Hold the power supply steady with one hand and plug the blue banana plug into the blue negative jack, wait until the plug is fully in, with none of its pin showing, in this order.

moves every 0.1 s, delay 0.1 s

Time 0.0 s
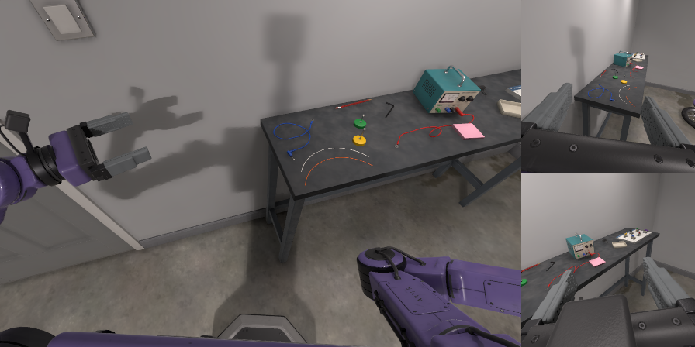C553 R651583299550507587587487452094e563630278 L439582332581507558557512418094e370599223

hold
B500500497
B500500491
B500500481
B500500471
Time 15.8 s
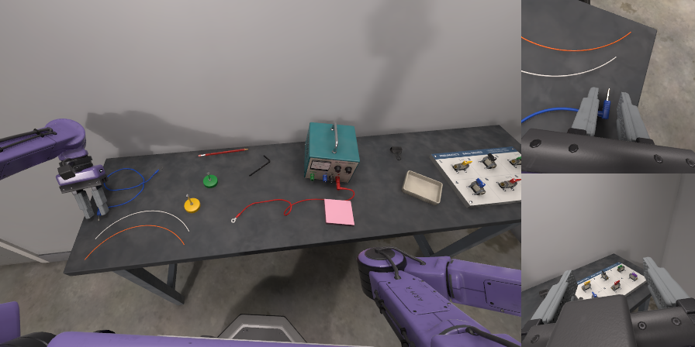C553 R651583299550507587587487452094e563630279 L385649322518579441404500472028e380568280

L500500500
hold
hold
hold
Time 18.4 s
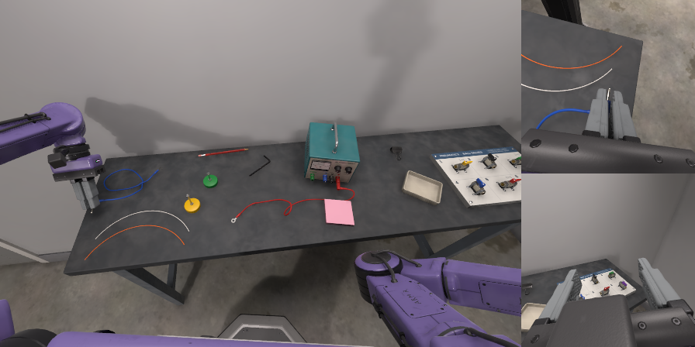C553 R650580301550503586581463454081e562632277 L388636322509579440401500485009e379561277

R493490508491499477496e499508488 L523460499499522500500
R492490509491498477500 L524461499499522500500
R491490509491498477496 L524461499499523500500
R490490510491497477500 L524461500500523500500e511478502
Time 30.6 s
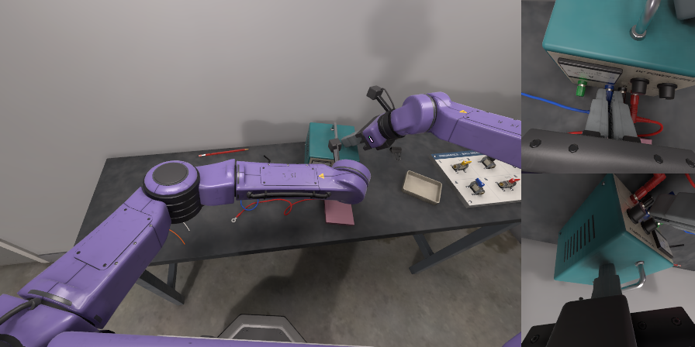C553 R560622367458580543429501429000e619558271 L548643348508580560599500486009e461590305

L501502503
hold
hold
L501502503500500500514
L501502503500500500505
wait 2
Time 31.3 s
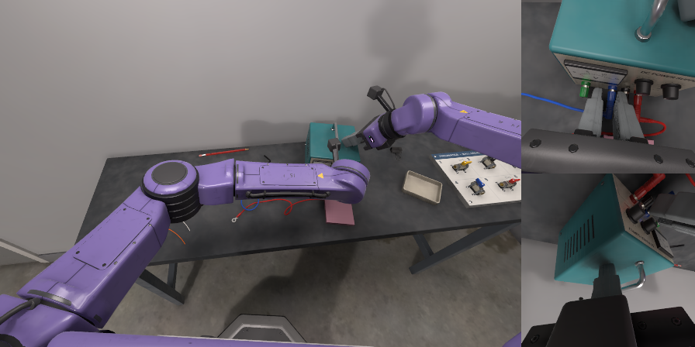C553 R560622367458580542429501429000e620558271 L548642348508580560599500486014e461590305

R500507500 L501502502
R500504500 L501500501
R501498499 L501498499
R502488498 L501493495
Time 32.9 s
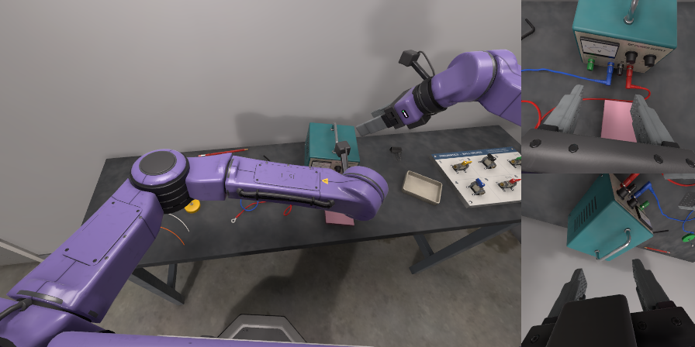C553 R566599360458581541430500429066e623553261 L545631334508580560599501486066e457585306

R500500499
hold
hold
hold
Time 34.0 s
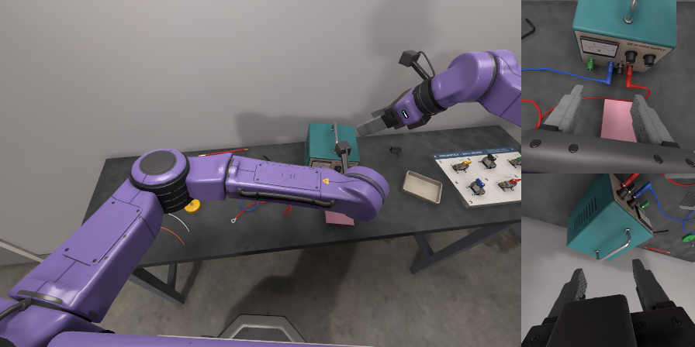C553 R566599360458581541430500429066e623554261 L545630333508580560599501486066e457584306

hold
hold
hold
hold
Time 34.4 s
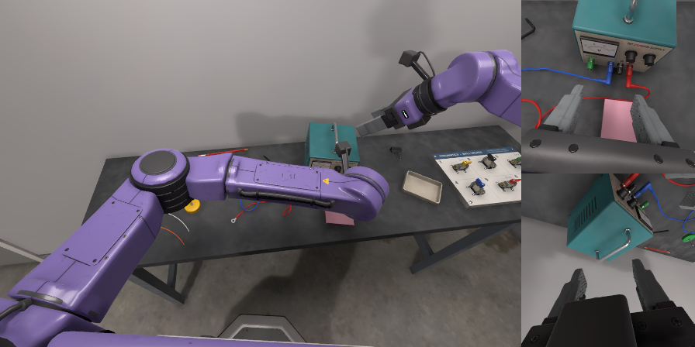C553 R566599360458581541430500429066e623554261 L545630333508580560599501486066e457584306

hold
hold
hold
hold
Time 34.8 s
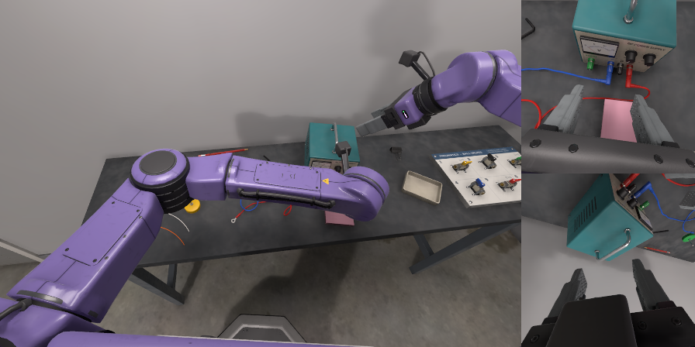C553 R566599360458581541430500429066e623554261 L545630333508580560599501486066e457584306

hold
hold
hold
hold
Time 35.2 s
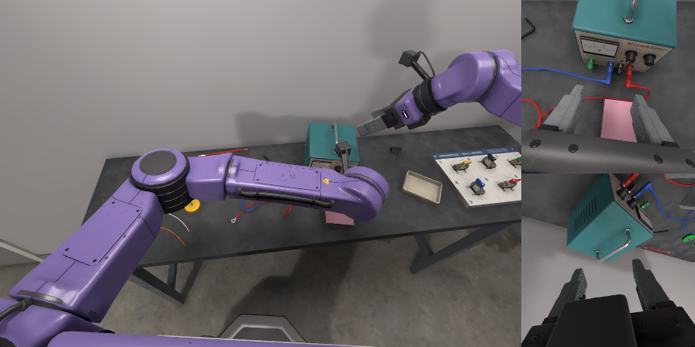C553 R566599360458581541430500429066e623554261 L545630333508580560599501486066e457584306

done
